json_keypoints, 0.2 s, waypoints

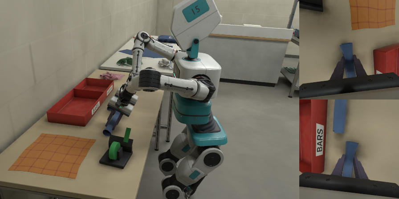R 474 -40 31, 40 -9 -91, -89 19 -41, 31. L 503 96 31, 40 -8 -91, 89 -19 41, 31. Base. Camera 386 1333 770, -7 -91 -42, -100 5 5
{"right": {"points": [425.8, -29.7, 140.3, 496.8, -44.8, 41.4, 451.1, -35.1, 20.4]}, "left": {"points": [455.0, 106.2, 140.4, 525.8, 91.2, 41.3, 480.1, 101.2, 20.4]}, "base": [0.0, 0.0, 0.000]}

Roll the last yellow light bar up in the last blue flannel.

{"right": {"points": [405.0, -26.1, 126.0, 495.8, -45.3, 46.2, 458.2, -37.5, 16.3]}, "left": {"points": [433.7, 111.1, 126.2, 524.5, 91.7, 46.3, 486.9, 99.9, 16.5]}}
